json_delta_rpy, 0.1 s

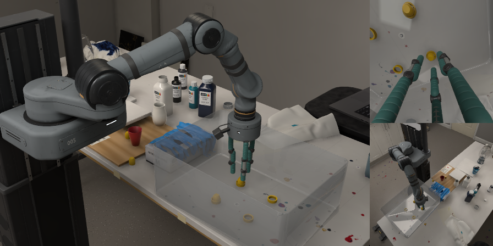R 356 452 54, 0 1 -100, -96 -28 -1, 40. Base. Camera 1033 -599 904, -58 66 -48, 75 66 0

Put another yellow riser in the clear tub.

{"arm": {"position": {"x": -5.9, "y": 1.9, "z": 20.7}, "rotation": {"roll": 1.8, "pitch": -1.3, "yaw": 2.1}}}
